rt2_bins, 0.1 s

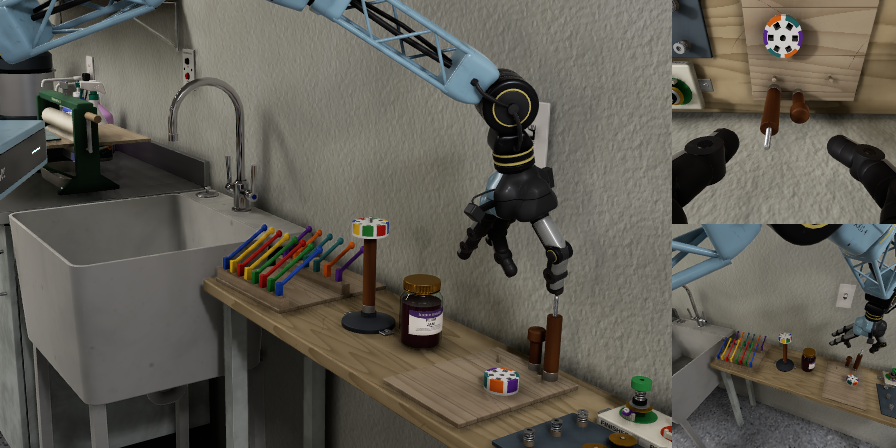R 980 -114 190, 23 11 -97, -44 90 -1, 76, tips 0 -51 176, 30 125 157, 0 48 178, -30 125 157. Camera 579 -1424 612, 7 96 -25, 100 -7 1

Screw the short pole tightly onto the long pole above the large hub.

0 132 126 125 128 127 138 128 128 128 128 128 128 128 128 128 128 128 128 128
